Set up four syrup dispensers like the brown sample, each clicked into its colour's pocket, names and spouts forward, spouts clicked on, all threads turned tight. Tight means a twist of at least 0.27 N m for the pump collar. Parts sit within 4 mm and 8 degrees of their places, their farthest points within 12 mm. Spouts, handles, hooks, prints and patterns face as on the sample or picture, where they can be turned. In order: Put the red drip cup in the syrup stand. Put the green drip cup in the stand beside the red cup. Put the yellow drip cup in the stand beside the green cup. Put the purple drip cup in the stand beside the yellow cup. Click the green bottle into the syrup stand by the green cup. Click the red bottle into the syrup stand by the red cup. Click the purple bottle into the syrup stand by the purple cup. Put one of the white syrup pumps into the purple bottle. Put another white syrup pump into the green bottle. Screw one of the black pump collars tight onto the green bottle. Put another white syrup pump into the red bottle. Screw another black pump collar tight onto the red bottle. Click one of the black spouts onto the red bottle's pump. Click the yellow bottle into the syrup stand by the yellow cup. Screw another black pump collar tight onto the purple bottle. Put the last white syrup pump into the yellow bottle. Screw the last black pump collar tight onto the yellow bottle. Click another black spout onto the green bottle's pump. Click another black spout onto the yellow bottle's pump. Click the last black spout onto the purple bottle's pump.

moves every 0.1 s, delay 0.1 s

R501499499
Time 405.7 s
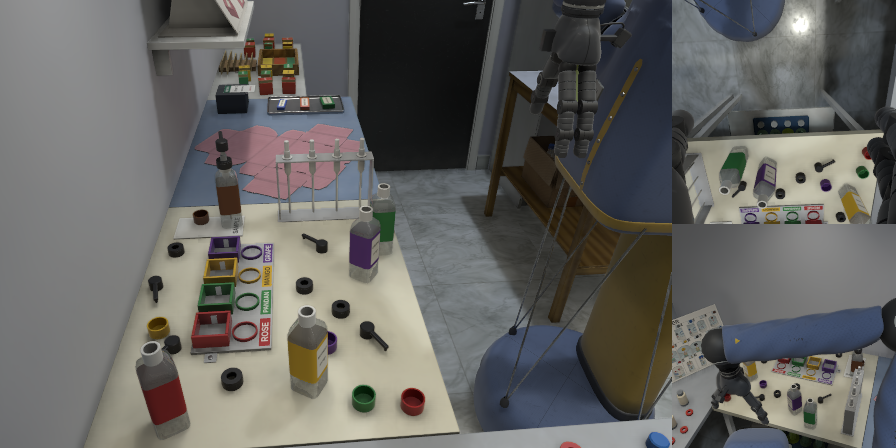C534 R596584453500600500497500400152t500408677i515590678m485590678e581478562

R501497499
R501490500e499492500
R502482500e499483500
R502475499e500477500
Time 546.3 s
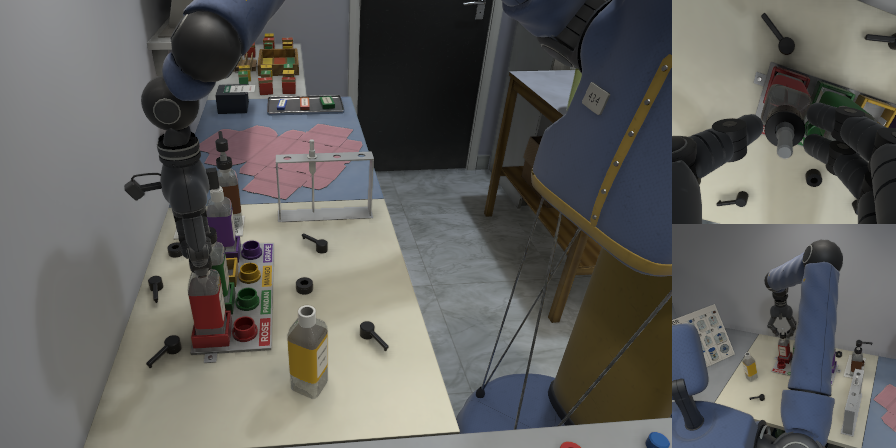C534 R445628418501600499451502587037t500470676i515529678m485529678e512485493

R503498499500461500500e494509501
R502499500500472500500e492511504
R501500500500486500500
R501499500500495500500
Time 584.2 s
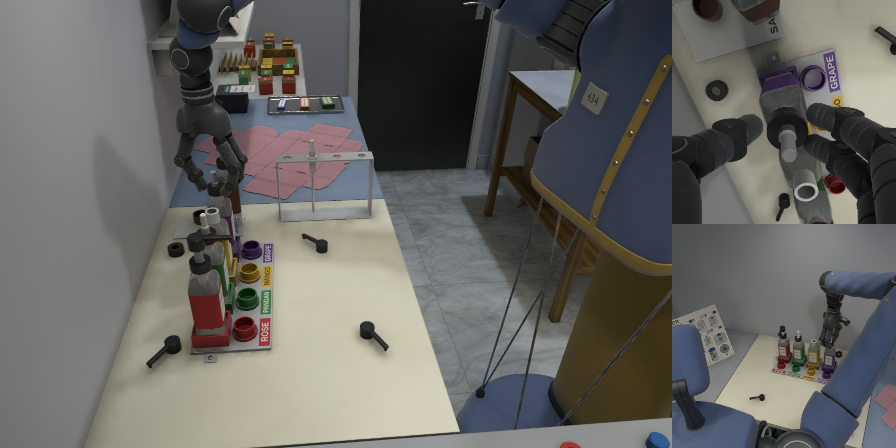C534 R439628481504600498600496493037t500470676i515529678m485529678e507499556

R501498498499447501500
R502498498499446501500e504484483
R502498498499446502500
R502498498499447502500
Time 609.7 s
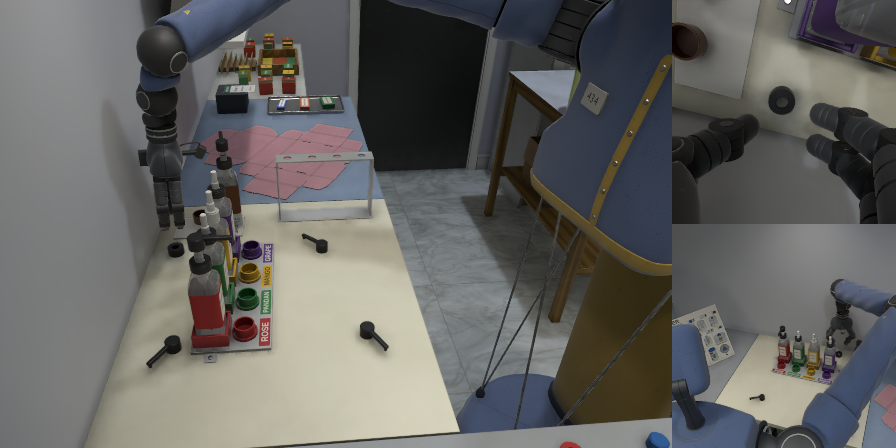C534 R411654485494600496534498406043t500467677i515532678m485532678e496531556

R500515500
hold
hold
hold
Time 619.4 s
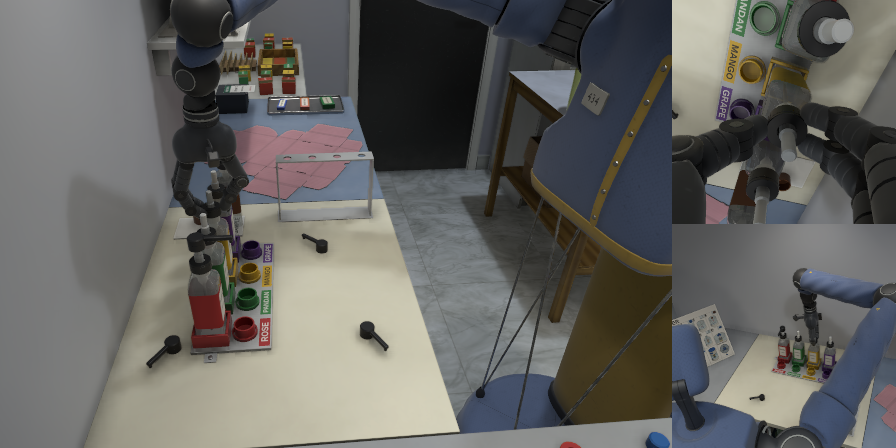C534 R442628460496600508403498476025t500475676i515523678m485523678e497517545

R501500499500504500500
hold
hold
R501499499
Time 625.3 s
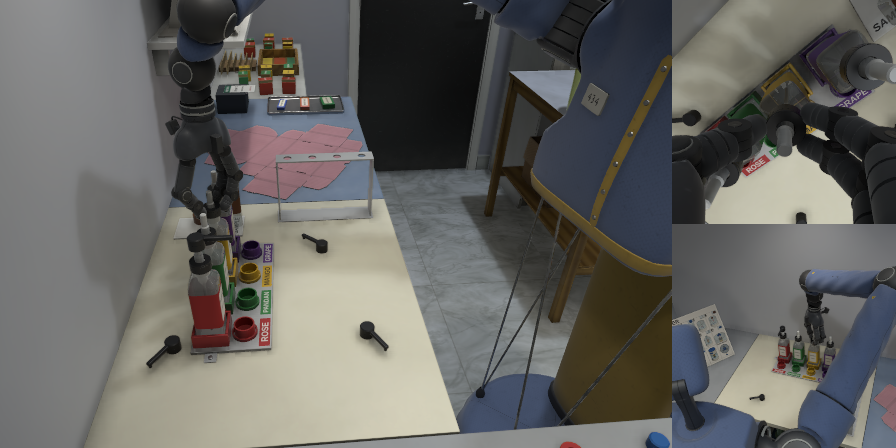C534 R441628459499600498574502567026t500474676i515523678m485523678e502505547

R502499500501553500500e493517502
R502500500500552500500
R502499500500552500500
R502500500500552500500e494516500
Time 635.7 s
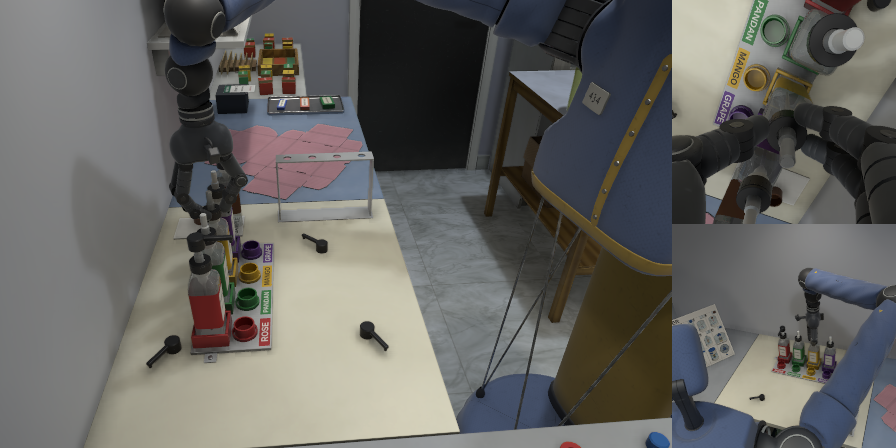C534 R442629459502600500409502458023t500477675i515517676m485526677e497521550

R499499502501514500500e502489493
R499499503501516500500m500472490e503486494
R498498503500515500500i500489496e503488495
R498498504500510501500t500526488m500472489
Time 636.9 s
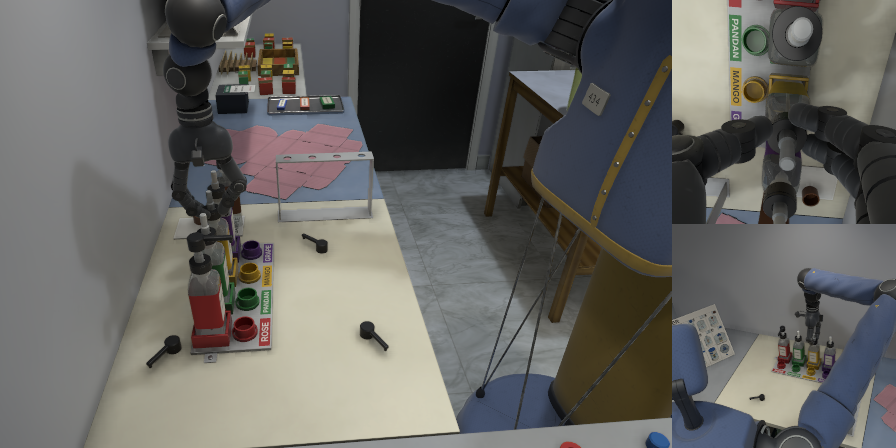C534 R442629458502600500401502490019t500479674i515513675m485527678e498516548

hold
R501498500500500500500
hold
R501499500
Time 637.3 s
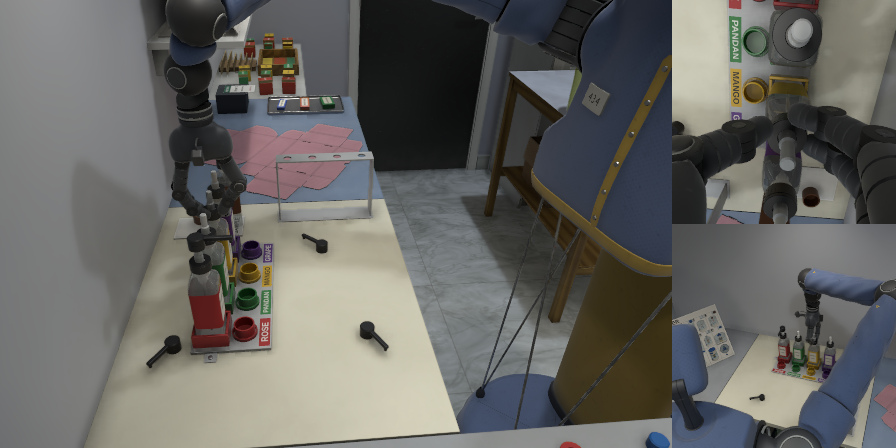C534 R442629458502600499401502489018t500479674i515512674m485527678e498516548

R501499501
R502498499500500500500
hold
Rt500526488i500490496m500471490
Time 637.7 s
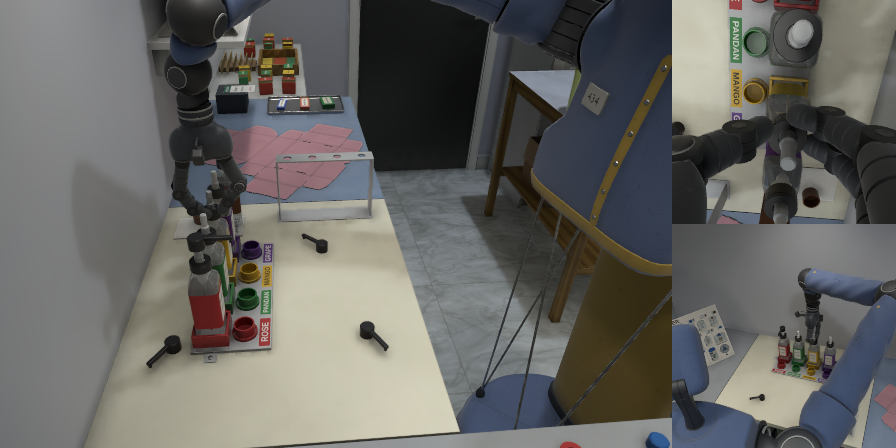C534 R443629458502600499401502489017t500480674i515510673m485528678e498516548

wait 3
Ri500492497m500469488
hold
hold
R500500503501501500500t500514495i500496499m500482495
R498500506t500501500i500499500m500498500
R498501507501495500500t500499500i500502500m500501500
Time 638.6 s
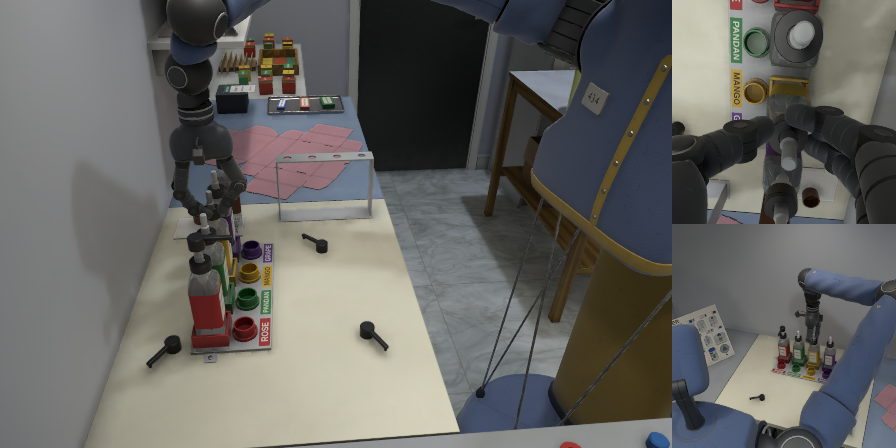C534 R443628458502600499401502490017t500479675i515510674m485528679e498516548

R499501506501489500500t500499499i500504500m500503500
R500502506501485501500t500498499i500506501m500504500
R500502506501485501500t500496500i500513502m500505500
R500501505501491500500t500493501i500519504m500501499
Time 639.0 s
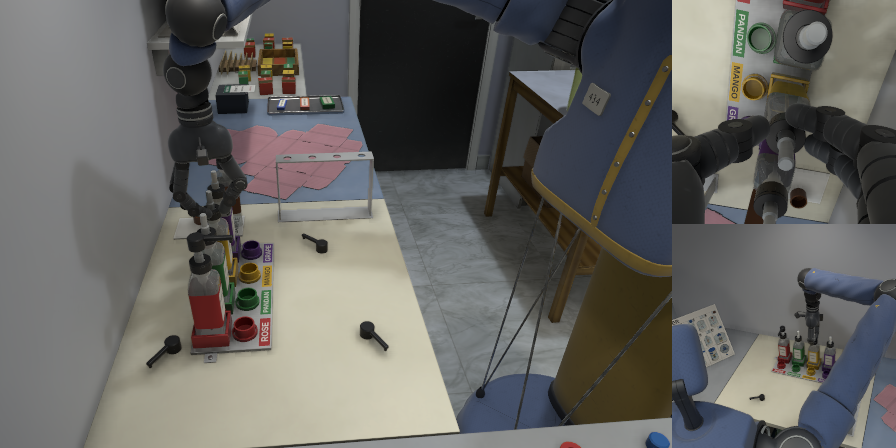C534 R442629458502600500404501473024t500475675i515512673m485532679e498515548

R500501505501497500500t500492501i500521505m500498499
Rt500495501i500517504
Rt500499501i500505502
R502497497i500498500
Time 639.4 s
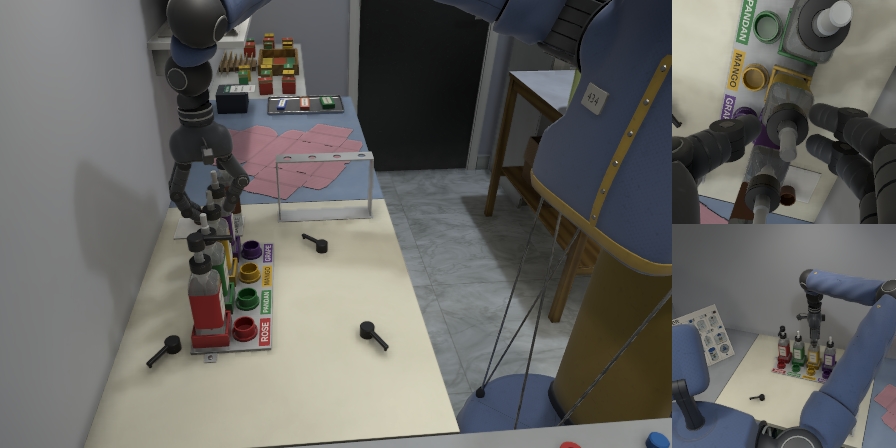C534 R442630461502600501405502468043t500468676i515535678m485531678e498515549

hold
R501498498i500496500
R502498497i500498500
hold
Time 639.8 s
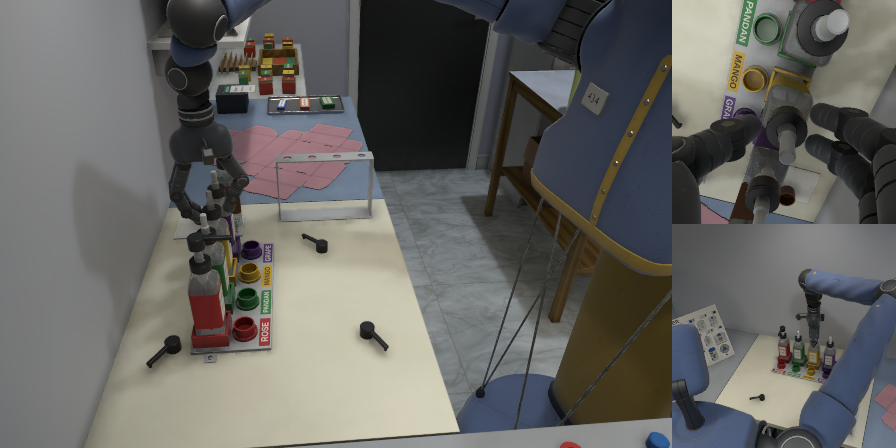C534 R442629460502600501405502468040t500469676i515531678m485531678e498515548

hold
hold
Rt500505500i500494500m500495500
Rt500511500i500488500m500488500
Rt500511500
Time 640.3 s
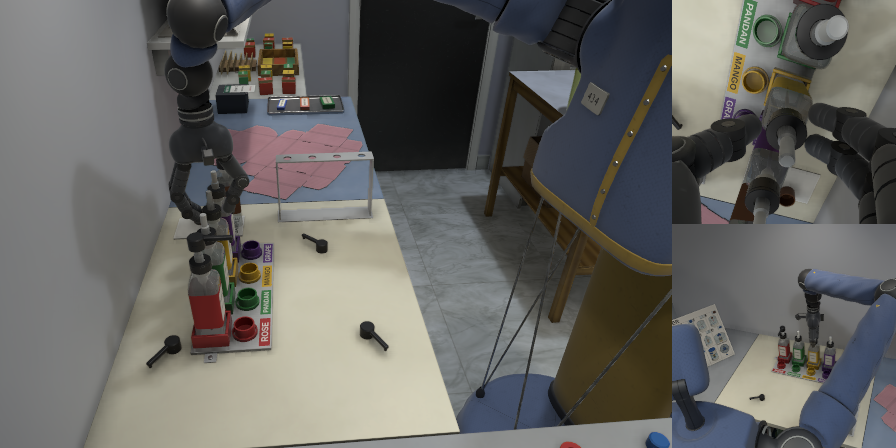C534 R442629459502600501405502468034t500471676i515527678m485528678e498515548

R501498499500501500500t500506498i500496498m500495498
R501499499500504500500t500516492i500490495m500487494
R501499499500507500500t500520491i500487495m500485494e499502499
R501498499500511500500t500519492i500489496
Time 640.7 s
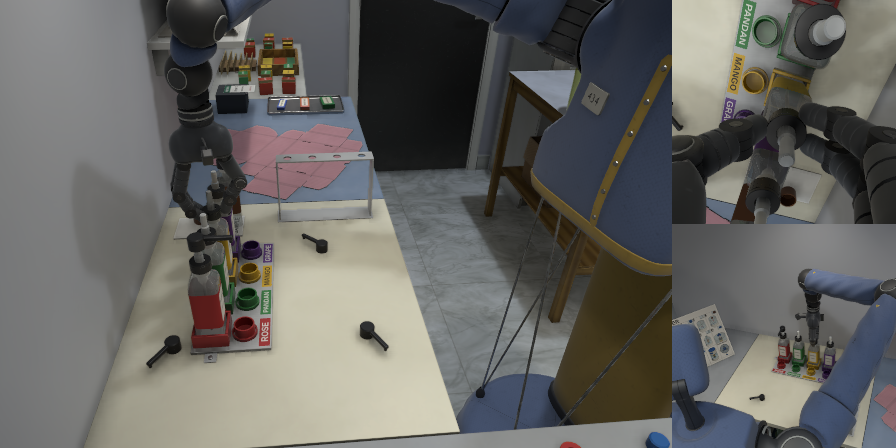C534 R442630459502600501404502472025t500476676i515521677m485525677e498515548

R501498499500514500500t500522491i500487495m500482494
R501498499500515500500t500525489i500485494m500480493
R501498500500514500500t500528487i500483493m500477491
R501498501500510500500i500485494m500476491
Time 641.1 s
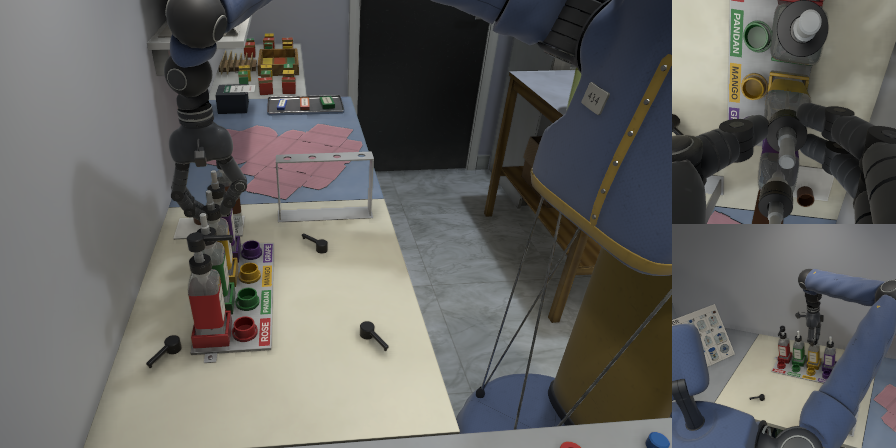C534 R442629459502600500401502490023t500477675i515519676m485525678e498517548

Rt500529487i500484494m500473490
hold
hold
R501498501500509500500
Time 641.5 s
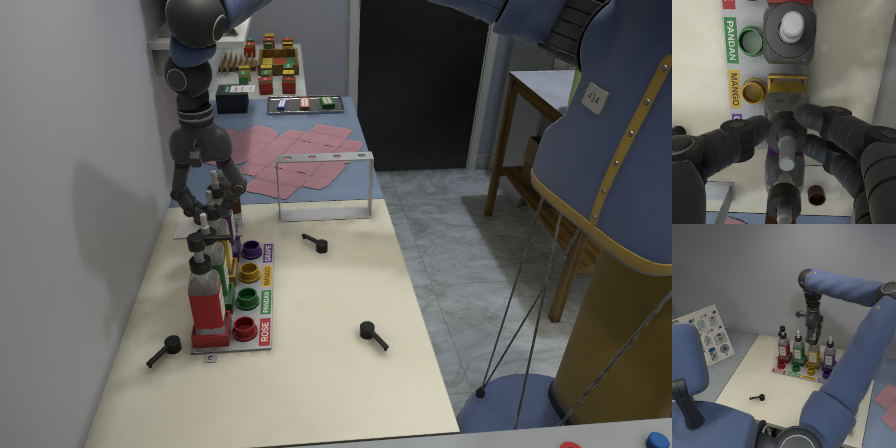C534 R442630458502600500400502495022t500477675i515518676m485526678e498517549

R501498501500515500500e499503499
R501498502501512500500
R502498502501506500500i500487495m500471489
hold
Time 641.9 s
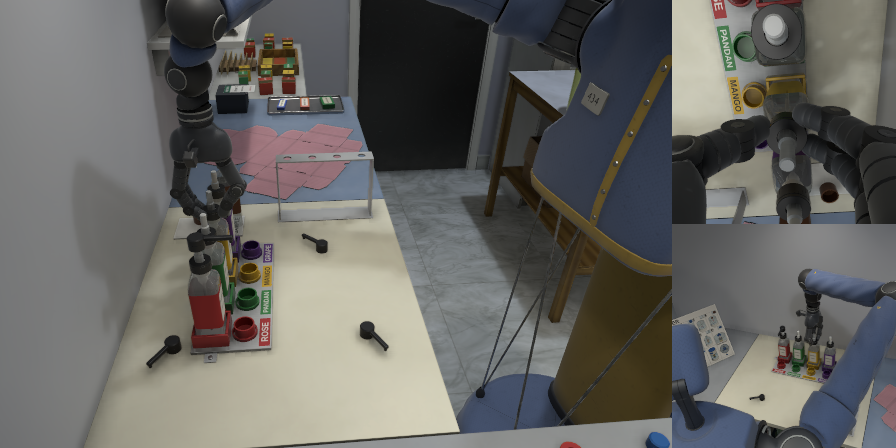C534 R442629458502600500400502508021t500478675i515516676m485527678e498517548

hold
R502498500500500500500
hold
hold
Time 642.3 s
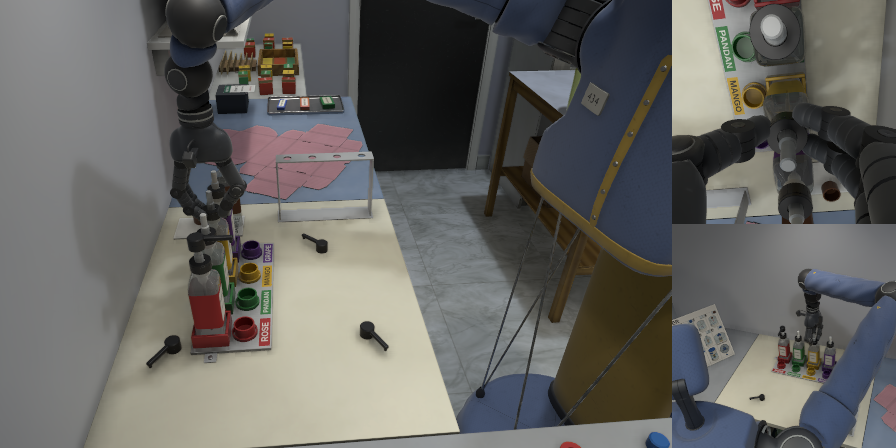C534 R442629458501600500400501508021t500478675i515517676m485527678e498517548

hold
R501498499500500500500
hold
hold
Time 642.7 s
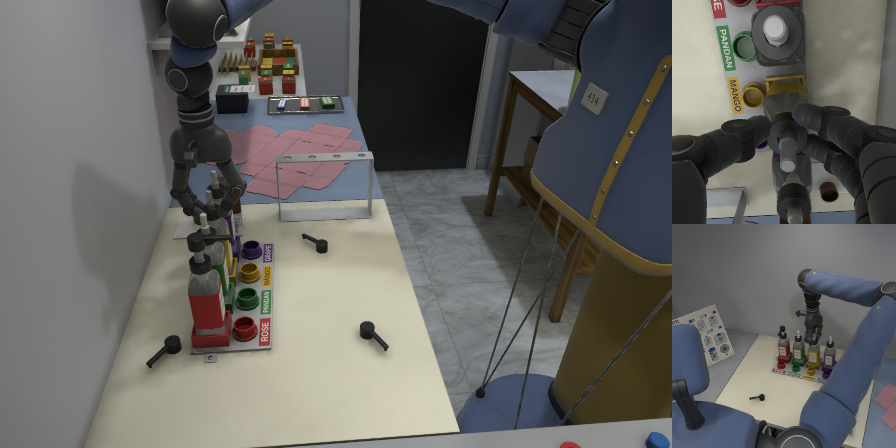C534 R442629458501600500400501507021t500478675i515517676m485527678e498517548

hold
Rt500526488i500488495
R501498502500503500500t500513495i500494498m500486496
R501498503500504499500t500499500i500501500m500500501
R501497503t500499500i500502500m500501500
R501495502t500498500i500503500m500502500
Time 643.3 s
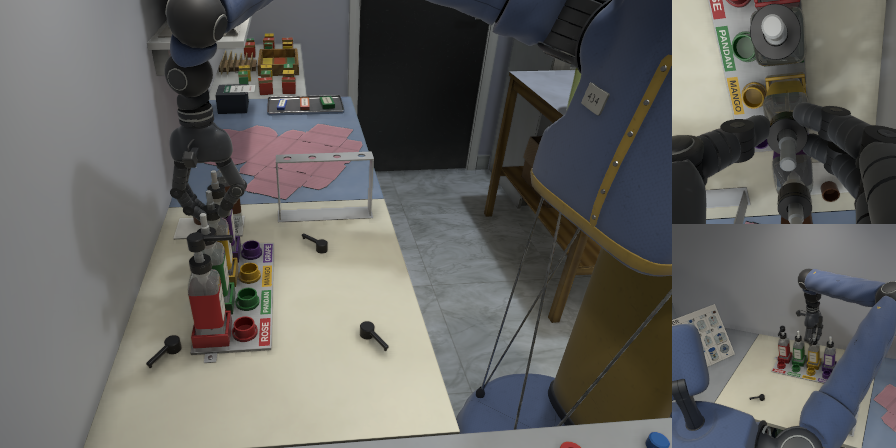C534 R442629458502600500400502509025t500476676i515518677m485528679e498518548

R502488502t500497500i500503500m500503500
R502480501t500494500i500510500m500506499e505484497
R502469500t500493500i500512500m500503499e509471494
R505460500500497500500t500495501i500509501m500501500e510470496
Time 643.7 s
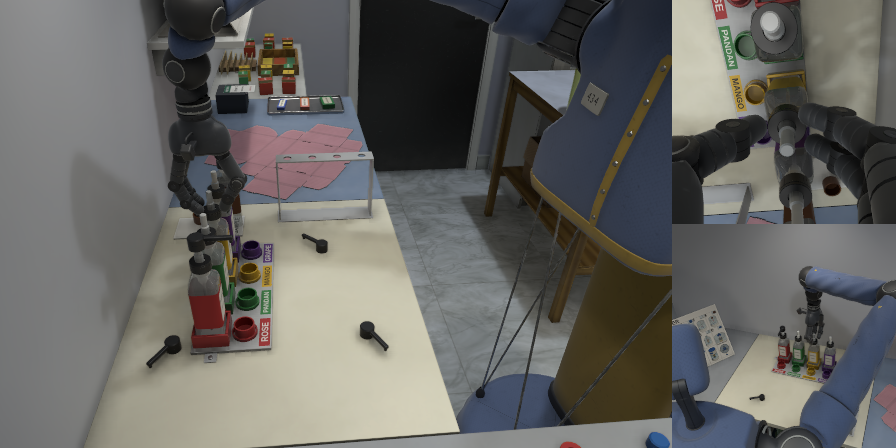C534 R442624459502600500401502510036t500471676i515526677m485532678e500511548

R518457507500489501500i500504501m500499500e514473513
R533463516500481501500e517477527
R546485524499475500500e517487538
R551509527499471500500e513500540
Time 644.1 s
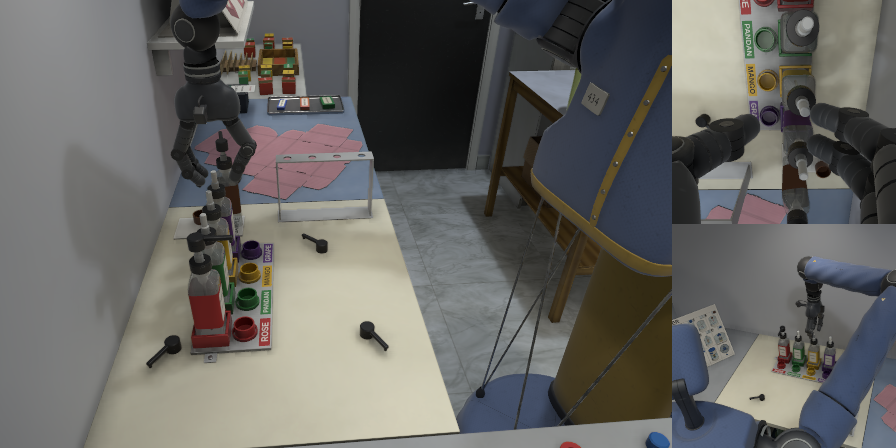C534 R451608464500600500400500491043t500467677i515532678m485532678e508500559

R550530527500467500500e509509538
R547539523500465500500
R544544520500465499500
R542547520500465499500e499531530
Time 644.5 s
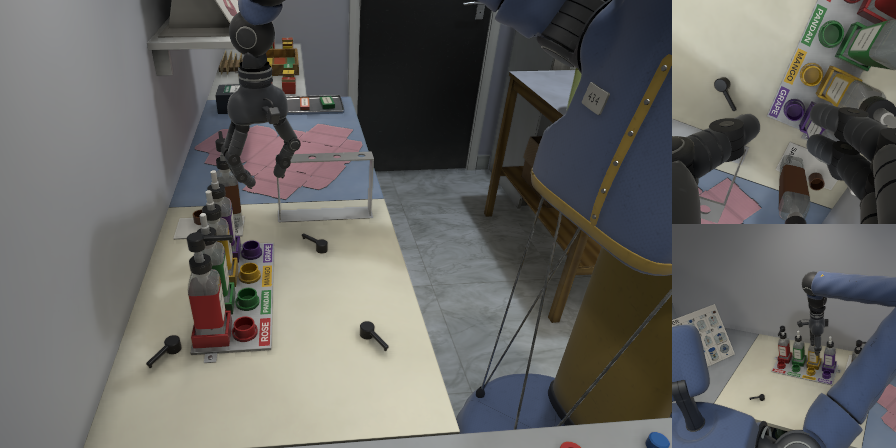C534 R471621474500600499416499446043t500467677i515532678m485532678e511505573

R541548521499466500500e500532528
R539548520499468501500e501528524
R537548519500471501500e500525520
R534546517500476500500e498527514
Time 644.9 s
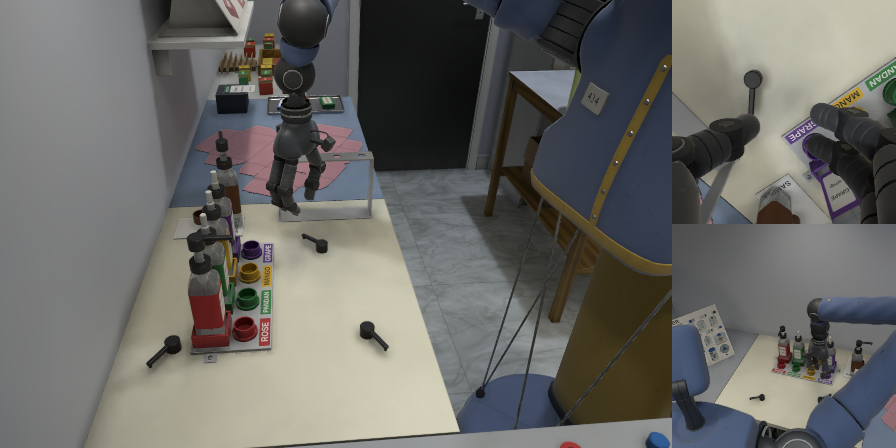C534 R487642483499600498451498413043t500467677i515532678m485532678e511516582

R523538510500483500500e497522510
R513529506500490500500
R506515502
R503504500500499500500
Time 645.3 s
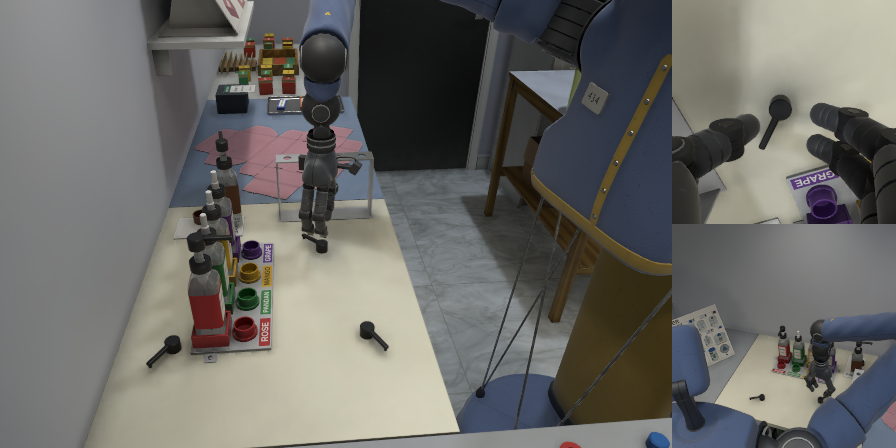C534 R495658487500600499471498404043t500467677i515532678m485532678e509523584

hold
hold
hold
hold
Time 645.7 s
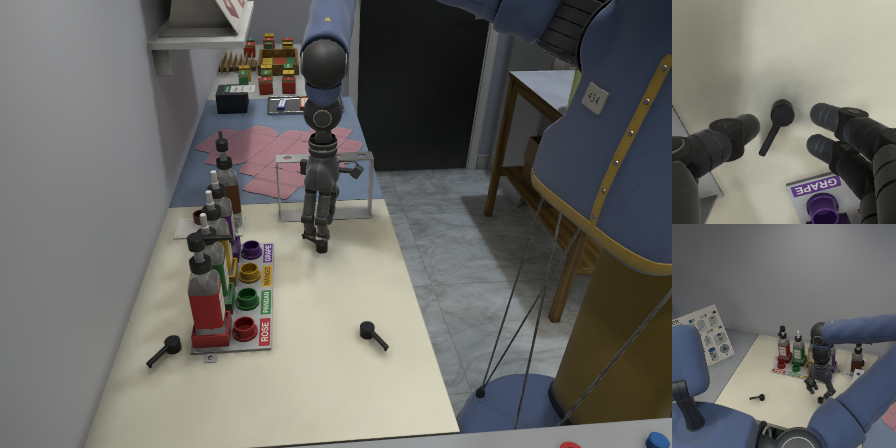C534 R495658487499600498472498404043t500467677i515532678m485532678e509523584

R500499501
R500499502
hold
hold
R501501499t500501500i500499500
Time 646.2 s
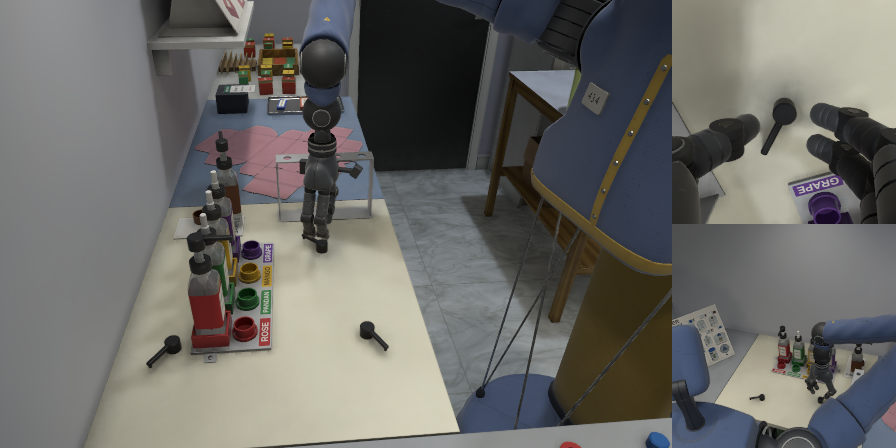C534 R495658488499600498472498404043t500467677i515532678m485532678e510524585

R500512500t500505500i500495500m500495500e497522505
R499523502e495533506
R500529503t500501500i500499500m500499500
R500526501t500505499i500496499m500497499
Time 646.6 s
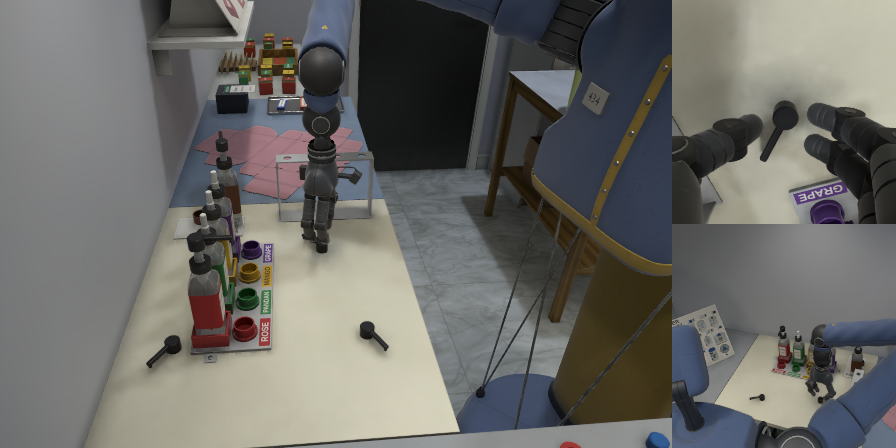C534 R494665488500600499472499404034t500471677i515528678m485528678e508533586

R502516499t500501500i500499500m500498500
hold
Rt500498500
R501498500
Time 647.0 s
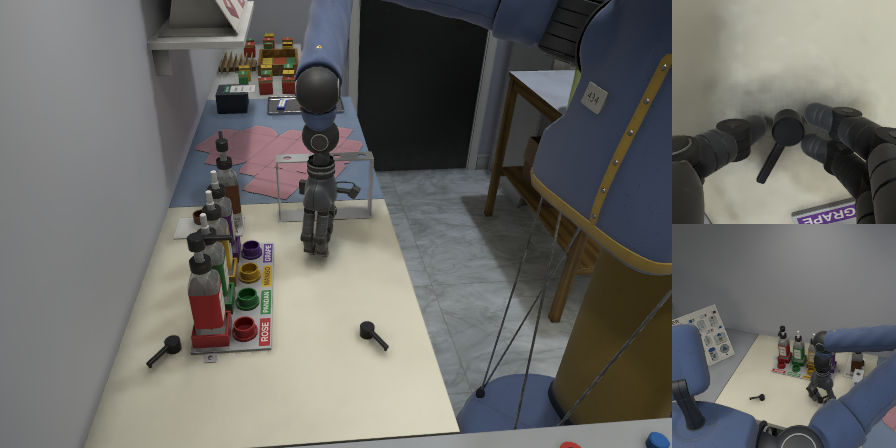C534 R495671488500600498472498404032t500473676i515527678m485527678e507536585

hold
hold
R501499499t500508500i500492500m500492500
R500499498t500511500i500488500m500488500
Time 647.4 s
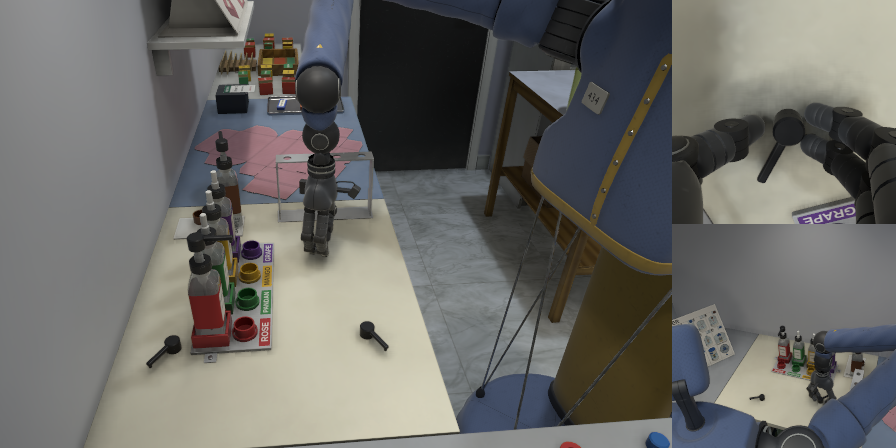C534 R494671489500600498472498404029t500473676i515525678m485525678e507536585

Rt500511500i500489500
Rt500506498i500495498m500495498
Rt500517492i500488494m500488494
R501497500t500527486i500480491m500480491
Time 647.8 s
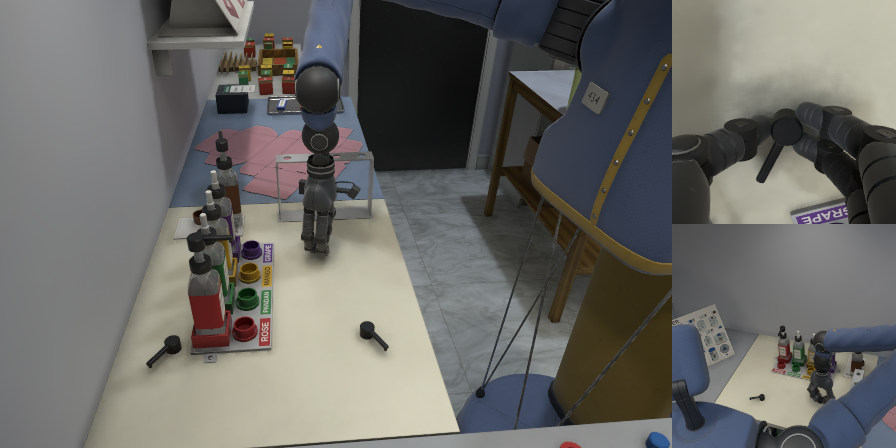C534 R494671488500600498472498404017t500480676i515519678m485518678e507536585

R501489499501498500500t500527486i500479491m500480491
R500479498501494501500i500478490m500479491
R497466494500483501500t500526487i500477490e505479500
R494457491500472500500e506472498
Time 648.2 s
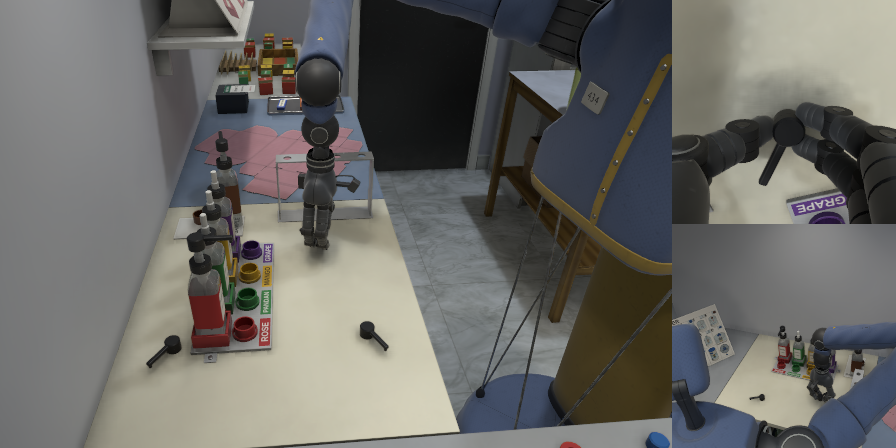C534 R493663488499600499483498402015t500481675i515519678m485518677e508531585

R491453489501465500500e505470494
R489455487501461501500e504472491
R489458487501460501500e504472491
R489459488501460500500e505473491
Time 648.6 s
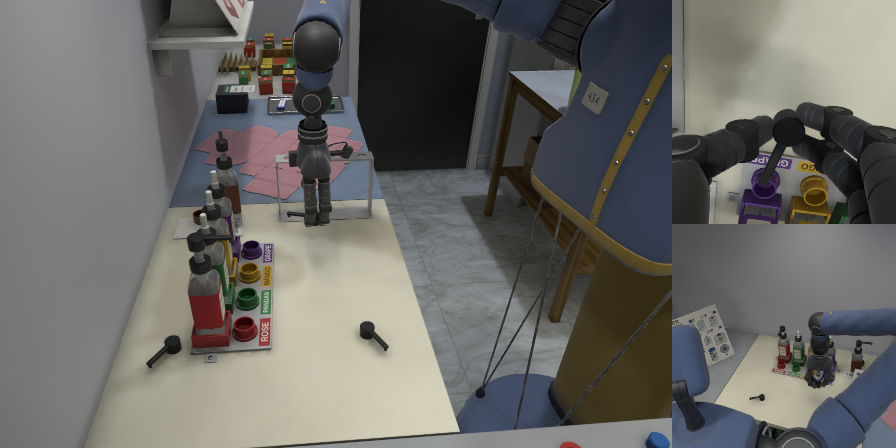C534 R489645483498600499537500407015t500481675i515519678m485518677e510517582

R490462489501461500500e505475491
R490463489501460500500e505476490
R490464488501459500500e504477489
R490466488501460500500e504478488
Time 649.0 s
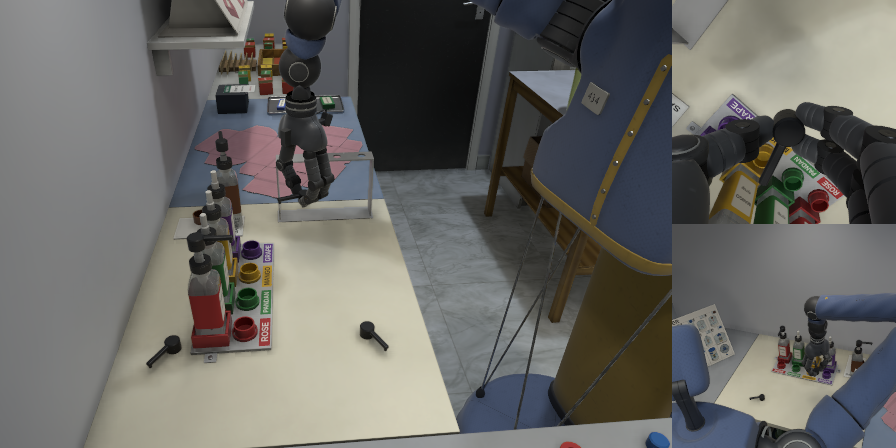C534 R484629479499600500582501442015t500481675i515519678m485518677e512506577

R489467487501460501500e504478486
R487468487501460501500e504478485
R487470485501460500500e503479482
R486471485501461500500
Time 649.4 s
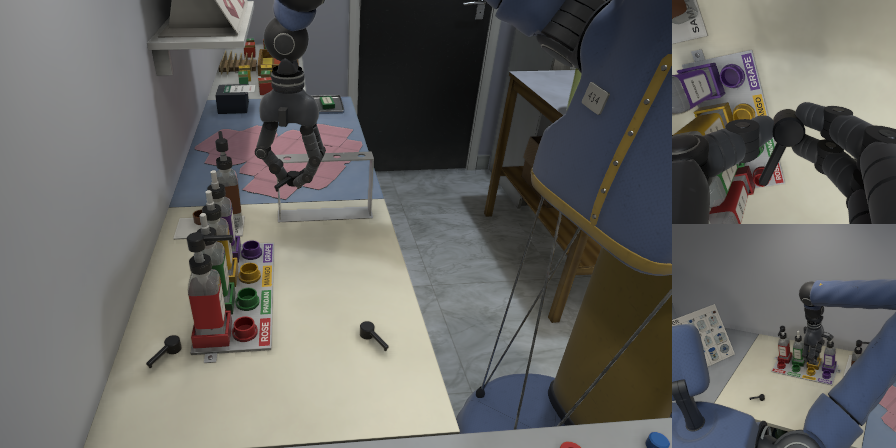C534 R479617474499600500600501496015t500481675i515519678m485518677e514496571

R485472483501460500500
R484473482501460500500
R482476481502460500500e502480472
R480478479501460501500e502480470
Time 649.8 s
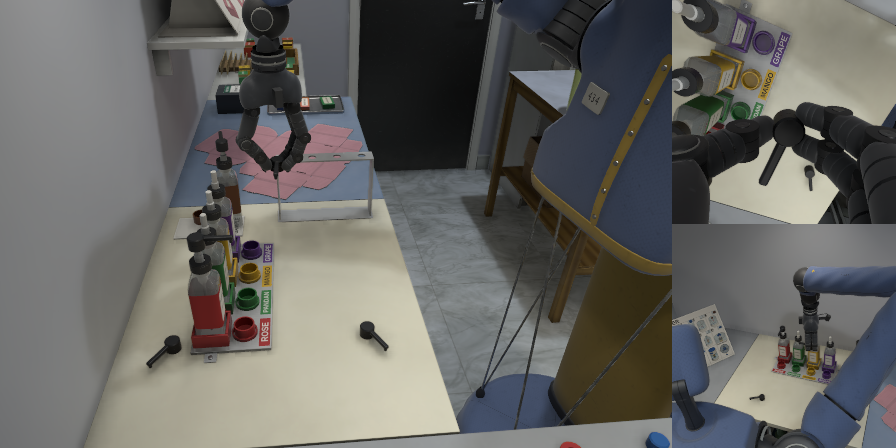C534 R471606466499600502585500553015t500481675i515519678m485518677e515488561

R479481478501461500500e500484468
R477483477501461500500e499487466
R475486475501460500500e499488462
R474489473501460500500
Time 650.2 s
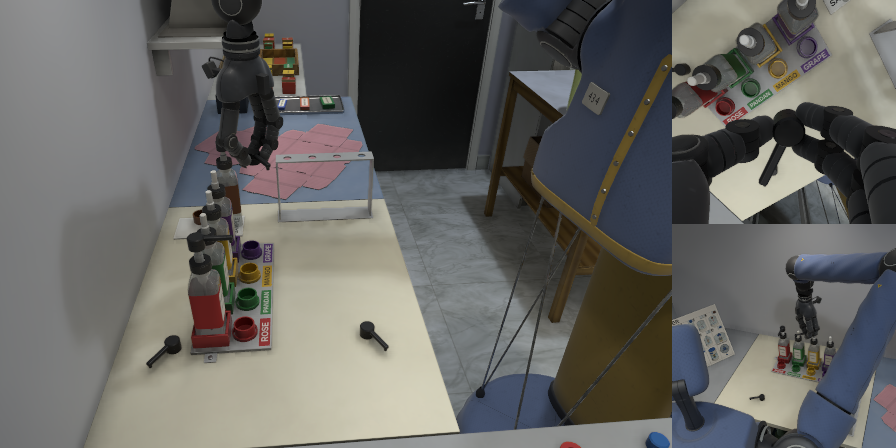C534 R461599457499600503543498590015t500481675i515519678m485518677e515480546

R472496471501459500500
R472504470501460500500
R472515471502461500500e484519461
R474523473501463500500e476534470
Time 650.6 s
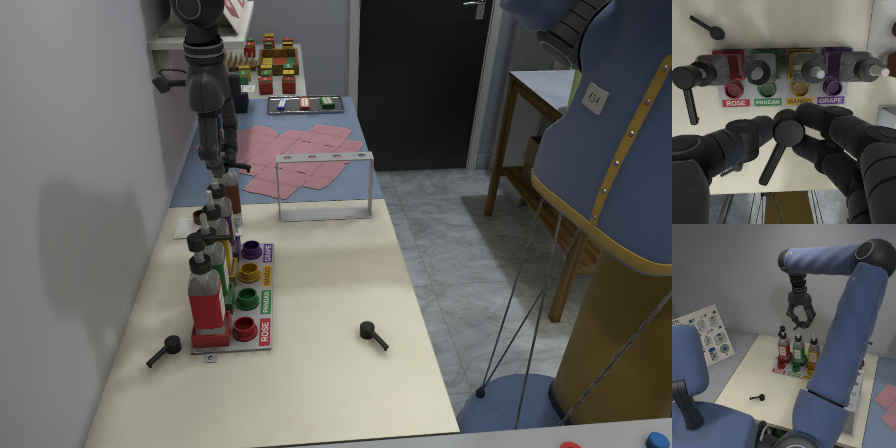C534 R449601445499600504486496599015t500481675i515519678m485518677e512481528

R480528481501470500500e479533478
R489524489501479500500
R497514494500488501500
hold
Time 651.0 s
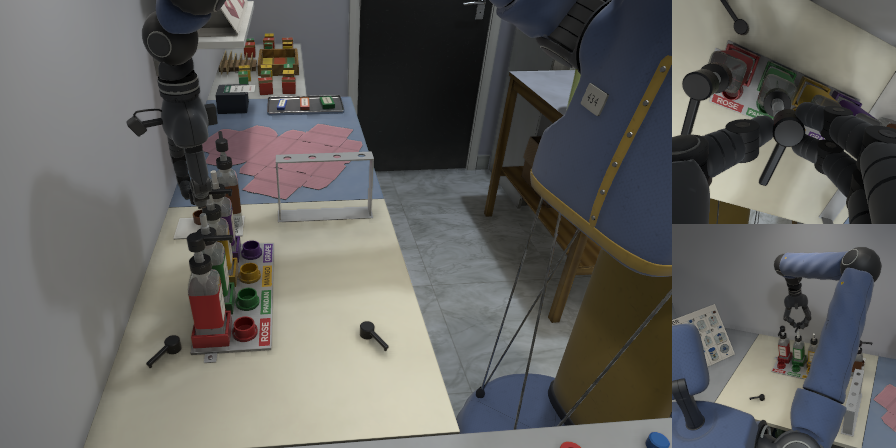C534 R442611439499600505454495589015t500481675i515519678m485518677e507490520

hold
hold
R503505498500502501500
R505511497500504501500
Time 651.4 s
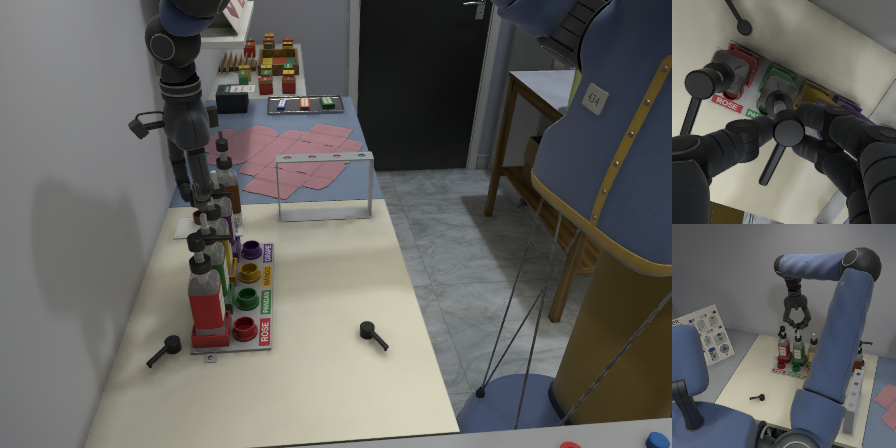C534 R443612439497600505455495589015t500481675i515519678m485518677e506490521

R505514497
R504513498e491516500
R502508499e492515501
hold
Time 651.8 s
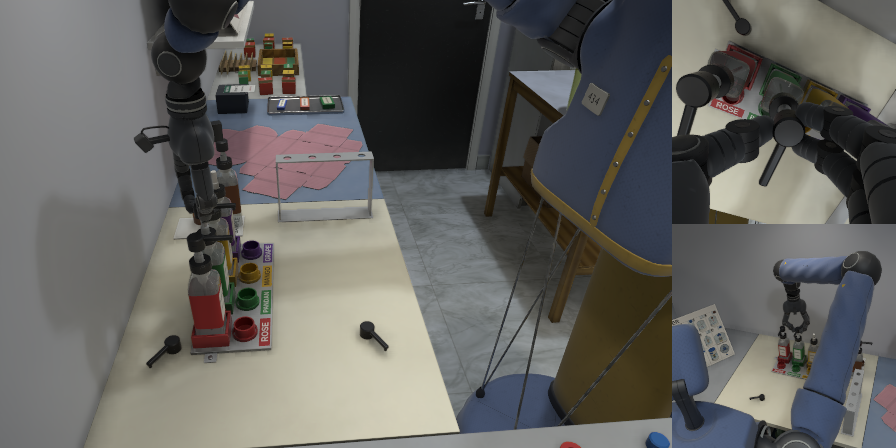C534 R443617438497600505457495590015t500481675i515519678m485518677e504494522

hold
hold
R501506500
R501513500
